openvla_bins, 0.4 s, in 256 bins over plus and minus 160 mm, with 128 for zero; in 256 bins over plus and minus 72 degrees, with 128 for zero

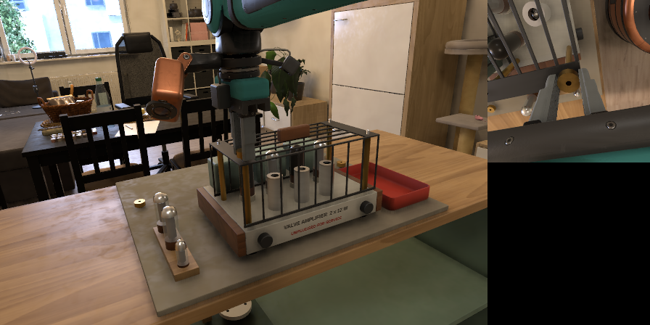R 0 -21 583, 5 94 35, 42 30 -86, 26. Camera 399, -6 -94 -35

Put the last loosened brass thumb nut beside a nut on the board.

128 128 128 122 48 98 29
